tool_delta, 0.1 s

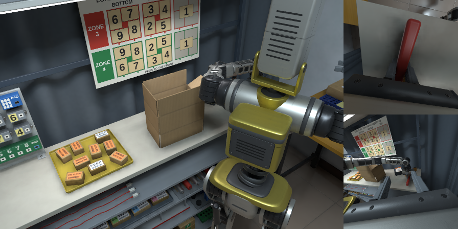R 708 554 1092, -79 12 60, 60 0 80, 56. L 437 867 1343, 0 100 -1, -87 0 -49, 22. Base. Camera 890, -2 59 81, 100 3 0

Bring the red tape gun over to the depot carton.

R500499500 L501502447500499500478 B500500500
